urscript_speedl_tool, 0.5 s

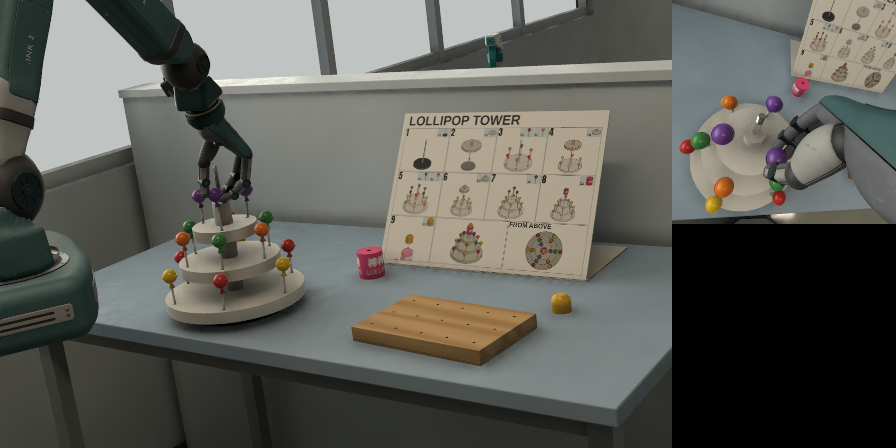R -254 371 1702, -41 91 7, 84 35 41, 17, tips 15 29 125, 21 61 126, 4 60 126. Base. Camera 598, -3 26 97, 99 13 0

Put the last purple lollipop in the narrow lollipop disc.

speedl(in_tool([-0.004, 0.005, 0.013, 0.02, -0.04, -0.02]), a=5)
rq_move(250)
set_thumb([0.000, 0.000, 0.000])
set_index([0.000, 0.000, 0.000])
set_middle([0.000, 0.000, 0.000])
set_base([0.000, 0.000, 0.000])
